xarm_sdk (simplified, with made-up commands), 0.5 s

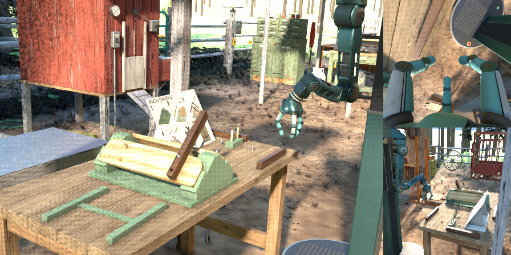R 229 202 143, -3 4 -100, -100 -3 3, 55, tips 0 -36 153, 31 18 152, -31 18 152. Base. Camera -380 2082 641, 49 -83 -25, -85 -52 4
arm.set_servo_cartesian([228.8, 202.1, 143.5, 178.2, 2.5, -88.5])
arm.set_gripper_position(315)
arm.move_thumb(0.0, -35.9, 153.0)
arm.move_index(31.0, 17.9, 152.5)
arm.move_middle(-30.5, 17.6, 152.2)
base.move(0.0, 0.0, 0.0)

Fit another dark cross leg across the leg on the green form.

arm.set_servo_cartesian([297.1, 140.8, 72.8, 179.9, 0.1, -91.2])
arm.set_gripper_position(316)
arm.move_thumb(0.0, -36.2, 153.2)
arm.move_index(31.0, 18.3, 152.0)
arm.move_middle(-31.1, 17.3, 152.3)
